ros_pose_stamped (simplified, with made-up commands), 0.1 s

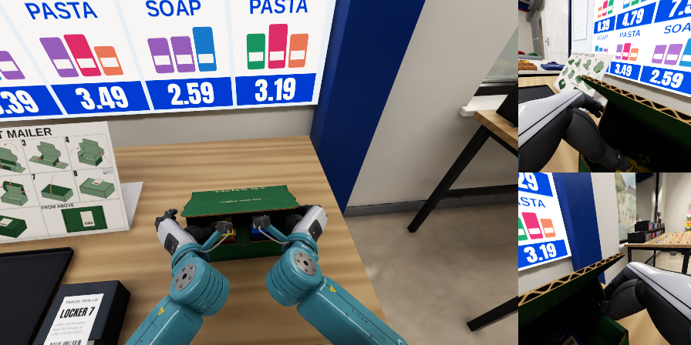R 491 -185 123, 77 11 -63, 25 -96 14, 0, tips 16 40 124, 17 54 126, 4 50 125. L 521 54 120, 71 -32 -63, -50 -85 -14, 87, tips 15 4 125, 21 -98 126, 4 -97 126. Base. Head -13 44. Camera 150 -19 612, 70 -17 -69, -23 -97 0
right_pose: {position: {x: 0.4905, y: -0.1851, z: 0.1225}, orientation: {x: 0.890, y: 0.146, z: 0.432, w: 0.009}}
right_gripper: {position: 0.0000}
right_thumb: {thumb_x: 0.0163, thumb_y: 0.0398, thumb_z: 0.1239}
right_index: {index_x: 0.0174, index_y: 0.0537, index_z: 0.1263}
right_middle: {middle_x: 0.0036, middle_y: 0.0503, middle_z: 0.1245}
left_pose: {position: {x: 0.5208, y: 0.0544, z: 0.1196}, orientation: {x: 0.863, y: -0.265, z: 0.427, w: 0.052}}
left_gripper: {position: 0.0867}
left_thumb: {thumb_x: 0.0153, thumb_y: 0.0039, thumb_z: 0.1246}
left_index: {index_x: 0.0211, index_y: -0.0984, index_z: 0.1255}
left_middle: {middle_x: 0.0041, middle_y: -0.0972, middle_z: 0.1255}
base: {forward: 0.0000, left: 0.0000, turn_left: 0.000}
head: {pan: -0.232, tilt: 0.767}

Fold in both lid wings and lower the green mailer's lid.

right_pose: {position: {x: 0.4893, y: -0.1851, z: 0.1203}, orientation: {x: 0.891, y: 0.148, z: 0.430, w: 0.009}}
right_thumb: {thumb_x: 0.0090, thumb_y: 0.0568, thumb_z: 0.1159}
right_index: {index_x: 0.0195, index_y: 0.0335, index_z: 0.1171}
right_middle: {middle_x: 0.0043, middle_y: 0.0487, middle_z: 0.1238}
left_pose: {position: {x: 0.5209, y: 0.0546, z: 0.1195}, orientation: {x: 0.863, y: -0.265, z: 0.427, w: 0.052}}
left_gripper: {position: 0.0933}
left_thumb: {thumb_x: 0.0154, thumb_y: 0.0076, thumb_z: 0.1246}
left_index: {index_x: 0.0210, index_y: -0.1011, index_z: 0.1253}
left_middle: {middle_x: 0.0045, middle_y: -0.1007, middle_z: 0.1254}
base: {forward: 0.0000, left: 0.0002, turn_left: 0.000}
